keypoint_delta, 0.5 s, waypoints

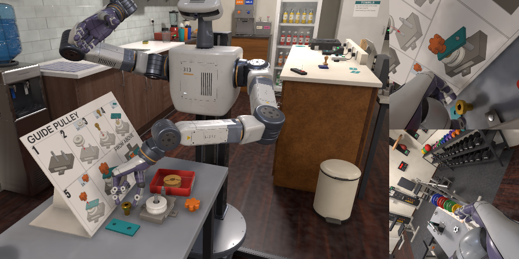R -271 69 875, 33 20 -92, -89 38 -23, 96, tips 15 -12 123, 21 106 124, 4 106 125, -13 107 122, -28 104 102. L -191 510 696, -7 92 -38, 99 0 -17, 22, tips 15 -21 124, 15 -72 125, 6 -43 74, -10 -40 66, -22 -39 60. Camera 553, 0 39 92, 100 0 0

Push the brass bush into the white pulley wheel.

R500500500 L500508501493500500507500498t500496500i500504500m500500500r500500500l500500500
